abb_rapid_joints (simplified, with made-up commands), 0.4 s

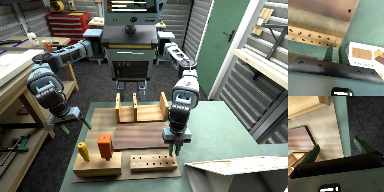R joints 115 41 -88 74 -79 81 31, 610 -254 906, 0 27 -96, 1 -96 -27, 110. L joints 118 15 -101 43 -90 68 -151, 738 195 882, 28 -1 -96, 1 100 -1, 19. Torso joints 394. Base. Camera 1045 13 1461, -78 8 -63, 7 100 4
T_ROB_R: MoveAbsJ [114.6,41.4,-87.8,74.0,-79.2,81.1,31.2], v10, fine, tool0;
T_ROB_R: g_MoveTo 110.0;
T_ROB_L: MoveAbsJ [117.5,15.3,-100.6,43.2,-89.7,67.9,-151.0], v10, fine, tool0;
T_ROB_L: g_MoveTo 19.2;
Set_torso [394.0];
Set_base [0.0,0.0,0.0];

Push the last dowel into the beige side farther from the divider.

T_ROB_L: MoveAbsJ [116.1,14.9,-100.8,42.4,-90.1,66.6,-151.1], v40, fine, tool0;
Set_base [-0.1,0.0,0.0];
